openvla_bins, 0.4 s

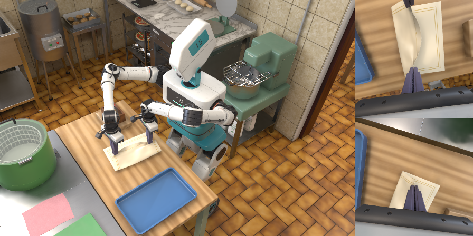R -333 181 1709, -4 72 69, -70 -51 50, 2. L -155 128 1783, -3 73 68, -52 -60 61, 2. Base. Camera 2266, 4 -72 -69

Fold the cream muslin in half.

108 119 161 130 89 89 0 109 116 159 129 128 128 0 128 128 128
